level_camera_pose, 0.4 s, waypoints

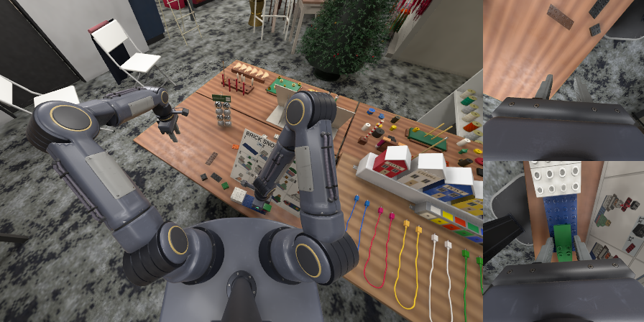R 88 790 244, 0 100 0, 40 0 92, 40. L -317 603 517, 0 100 0, -4 0 -100, 42. Base. Head 0 58. Camera 835, 0 85 53, 100 0 0
R522697311500600500540500592040 L421651379500600500496500400042 B500500500 E500500

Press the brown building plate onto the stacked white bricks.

R522696311500600500540500591042 L421650379500600500496500400042 E500499
